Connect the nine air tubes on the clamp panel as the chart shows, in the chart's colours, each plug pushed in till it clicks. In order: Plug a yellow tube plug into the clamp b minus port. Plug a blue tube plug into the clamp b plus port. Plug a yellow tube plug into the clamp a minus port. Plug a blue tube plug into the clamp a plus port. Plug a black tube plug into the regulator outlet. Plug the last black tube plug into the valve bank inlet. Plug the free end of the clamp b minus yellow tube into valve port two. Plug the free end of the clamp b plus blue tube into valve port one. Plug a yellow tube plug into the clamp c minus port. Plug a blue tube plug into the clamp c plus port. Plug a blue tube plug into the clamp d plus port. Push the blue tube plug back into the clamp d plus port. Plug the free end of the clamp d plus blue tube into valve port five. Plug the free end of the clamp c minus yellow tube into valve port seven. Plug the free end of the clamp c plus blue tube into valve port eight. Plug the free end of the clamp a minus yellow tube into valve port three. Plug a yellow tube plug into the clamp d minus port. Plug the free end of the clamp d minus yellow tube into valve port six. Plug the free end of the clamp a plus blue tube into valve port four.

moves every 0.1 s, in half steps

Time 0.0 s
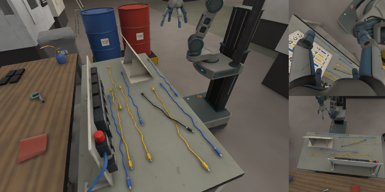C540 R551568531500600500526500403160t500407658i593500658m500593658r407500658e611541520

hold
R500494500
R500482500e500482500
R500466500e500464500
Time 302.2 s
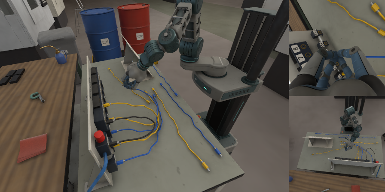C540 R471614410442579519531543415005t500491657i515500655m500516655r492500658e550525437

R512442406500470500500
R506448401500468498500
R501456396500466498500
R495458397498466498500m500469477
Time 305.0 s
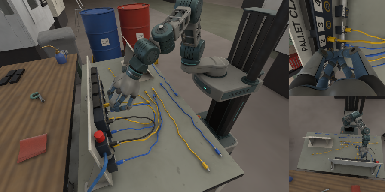C540 R463603356444581482576541450005t500491657i515500655m500516655r492500658e544530419

R475504493
R479502494500502500500
R483500494
R481498494
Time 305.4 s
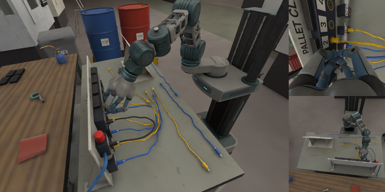C540 R460604355445581483576541449005t500491657i515500655m500516655r492500658e542533416

hold
hold
hold
hold
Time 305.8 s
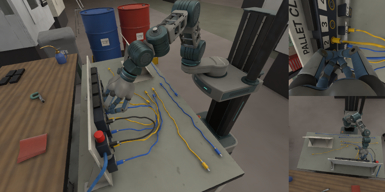C540 R459604354445582483576541449005t500491657i515500655m500515655r492500658e541533415

Ri469500477
R490498498
R486496497
R480496496
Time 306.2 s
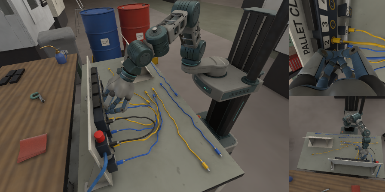C540 R458604354445582483576541449005t500491657i515500655m500515655r492500658e541533415

R477496495500500500500
R478496495
R482496496497502505500
R485496495492502517500e506502511
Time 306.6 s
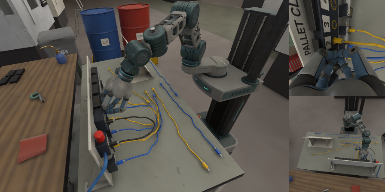C540 R457604354445582484576541449005t500491657i515500655m500516655r492500658e540534414

R486498497490500529500
R490500498489500534500
R490500498488500536500
R494500499489500530500
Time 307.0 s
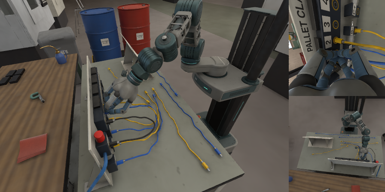C540 R458604354429567479566553447005t500491657i515500655m500516655r492500658e544533417

R496498499492500519500
R496498499
hold
hold
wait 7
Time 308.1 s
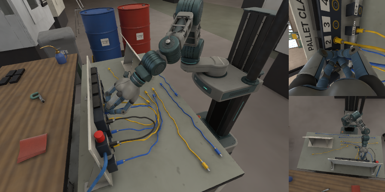C540 R458604354426564478564554446005t500491657i515500655m500516655r492500658e546532418

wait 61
R496496499t500520486i473500481m500473481r532500474
R498496500t500504494i488500492m500488492r512500489
R498498500t500488500i506500501m500505501r489500499
R500498500t500483502i511500503m500510503r482500501
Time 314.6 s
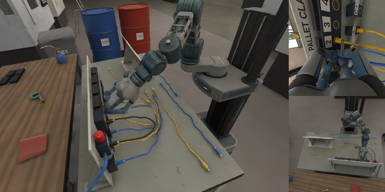C540 R458604354426563477563555445010t500488655i516500655m500517655r490500656e546532418

R502500502i512500503m500512503
R504502503i511500502m500510502
R504496503t500495501i504500501m500504501r493500501
R505490503t500496501i499500500m500499500
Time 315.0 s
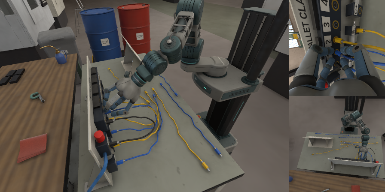C540 R459604355426563477563555445034t500475657i528500658m500528658r476500657e546532419

R509482504t500497501i498500500r495500501
R517476508t500499500m500499500r498500500
R525466509t500501500r501500500
R530460512
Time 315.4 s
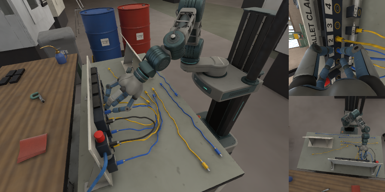C540 R462599356426563477563555445035t500473658i526500658m500526658r472500658e549529422

R537460528496496497500
R542466546489494492500
R541468556471506484500
R540472553454522476500
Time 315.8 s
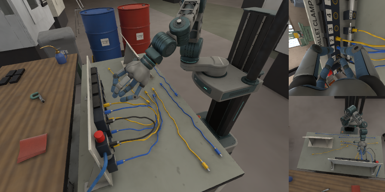C540 R471591364429564471566546440034t500474658i526500658m500526658r474500658e555523436

R535482546445532470500
R532490543443536468500
R528502543444538466500
R528512541446538464500
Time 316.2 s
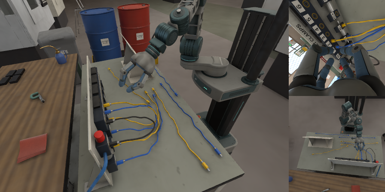C540 R478589373434565462552503415034t500474658i526500658m500526658r474500658e560520451

R526518542447538462500
R524520542449538461500
R523522544451538459500
R523522544452538457500
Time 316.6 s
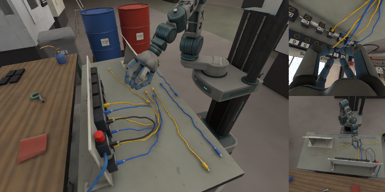C540 R483593382441567455522459412034t500474658i526500658m500526658r474500658e564519461

R523522546454540458500
R520520543458538458500
R513514525473524472500
hold
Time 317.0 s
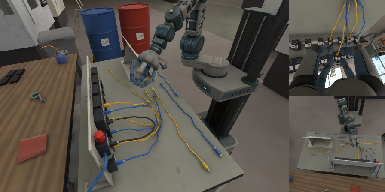C540 R488597390447568449486434426034t500474658i526500658m500526658r474500658e567519468

hold
R498500500
hold
hold
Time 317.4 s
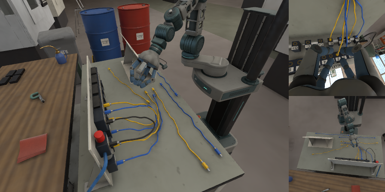C540 R488597390447568449486434427034t500474658i526500658m500526658r474500658e567519468

R508512518483516482500
R515524536467534462500
R518532549459542453500
R519534547461542453500
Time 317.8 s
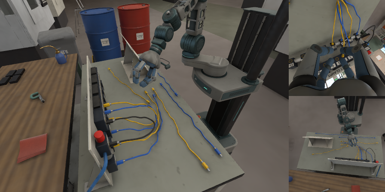C540 R490601396452569446458428445034t500474658i526500658m500526658r474500658e568519471

R517536546463540451500
R515536546464540449500
R512536548466542448500
R513538546468542448500
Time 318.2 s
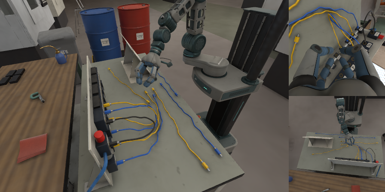C540 R494608405460570441422440482034t500474658i526500658m500526658r474500658e567519474

R513538546470542447500e478508518
R512538548472542447500
R512536550475542446500
R508536549475544446500
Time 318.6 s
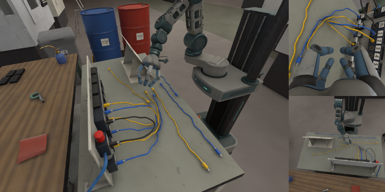C540 R497616415468572438405475519034t500474658i526500658m500526658r474500658e563521477

R506536548477544444500
R508536551479544444500
R506536548481544445500
R506538550483544443500
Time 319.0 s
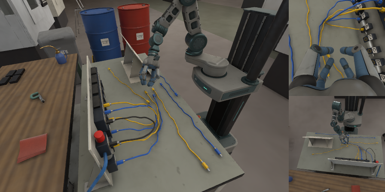C540 R498624425477573435415518550034t500474658i526500658m500526658r474500658e555523481

R504544558487540446500
R503546562490530451500
R503540556496514469500
R501532545501498488500
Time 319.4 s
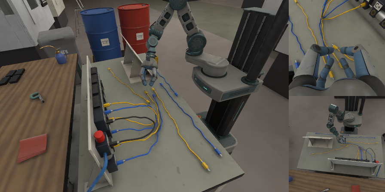C540 R499633438487574434439547564034t500474658i526500658m500526658r474500658e546529488

R501520527
R499510514500496500500
R499504506
R500502502502498500500
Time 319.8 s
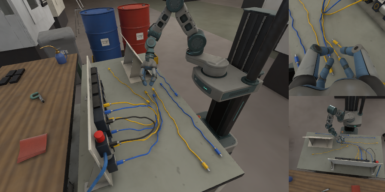C540 R499636442490574433438548562034t500474658i526500658m500526658r474500658e543531491

hold
hold
hold
hold
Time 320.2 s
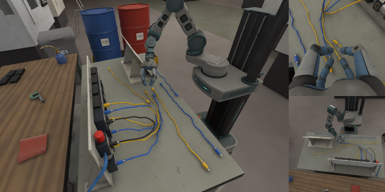C540 R499636442490575434437547562034t500474658i526500658m500526658r474500658e543531491

R498504491500490500500
R496506481500478500500
R493510474502470498500
R494510472502468498500
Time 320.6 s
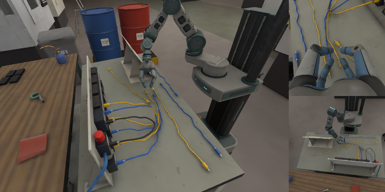C540 R499637438502575434428547552034t500474658i526500658m500526658r474500658e538533489

R494510470502466500500
R494510470502466500500
R492510470502466500500
R494510470502466500500
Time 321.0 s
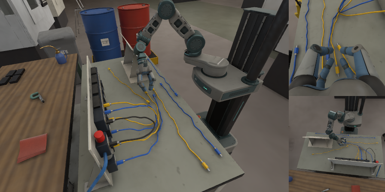C540 R498639431518576437417546533034t500474658i526500658m500526658r474500658e530538484

R494512470502466500500
R494512470502468500500
R494510470502468500500
R494510472502466502500
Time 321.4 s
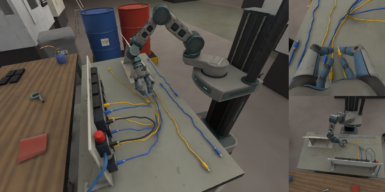C540 R497642426532577445412545513034t500474658i526500658m500526658r474500658e522543477

R494512472502468502500
R496518472502472500500
R501530478502480500500e480532477
R503538484
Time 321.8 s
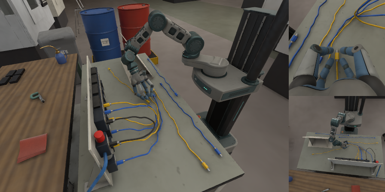C540 R497647421541578452411545497034t500474658i526500658m500526658r474500658e516550470

R506536493500498500500
R503526496
R500514498
R500504500500500502500
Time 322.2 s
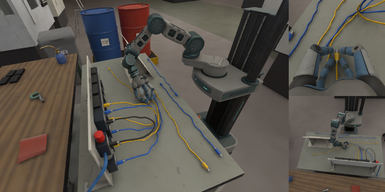C540 R497651420541578452411545497034t500474658i526500658m500526658r474500658e514553469

hold
hold
R500502500t500506500i494500500m500495500r505500500
hold
R500504500t500506500i494500500m500495500r505500500
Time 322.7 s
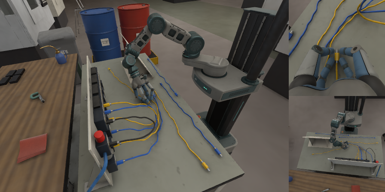C540 R497652420540578452410544496026t500478658i522500658m500523658r477500658e514553469

Rt500506500i494500500m500495500r506500500
R500502500t500506500i494500500m500495500r506500500
R500504500t500506500i494500500m500494500r506500500
R500502500t500506499i494500499m500493499r507500499
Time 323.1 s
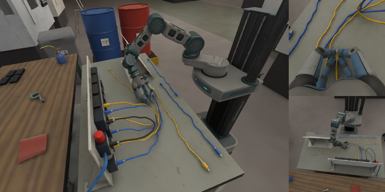C540 R497652420540578452410544496016t500485658i516500658m500520659r481500659e514553469

Rt500506500i494500500m500492499r508500499
Rt500506500i495500500m500491499r509500499
R502500498t500506500i495500500m500490498r510500498
Rt500505499i493500499m500489497r512500497
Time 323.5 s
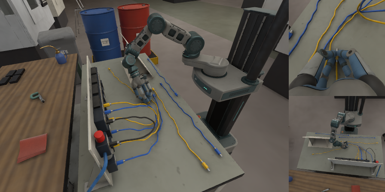C540 R497652420540578452410544497010t500490659i512500659m500519661r481500661e514553470

Rm500487497r513500497
Rt500505498i495500498m500490496r510500496
R500502498t500508496i490500495m500485493r516500493
R502498498t500510495i486500493m500481491r519500491
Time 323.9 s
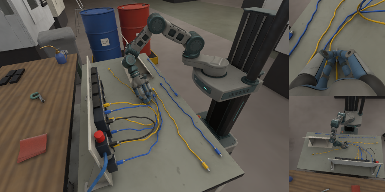C540 R497651420540578452410544497008t500491659i511500660m500518661r482500662e514553470

R502492498t500511494i483500491m500478489r522500489
R500482498t500511494r522500488
R500474500
R500470500t500511494i483500491m500478489
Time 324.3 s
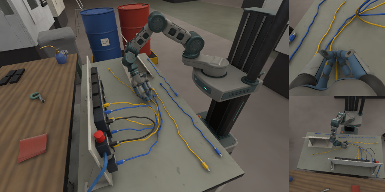C540 R497647420540578452410544497007t500492659i510500659m500518661r483500661e515551470

R500470500r522500489
R500480500
hold
hold
hold
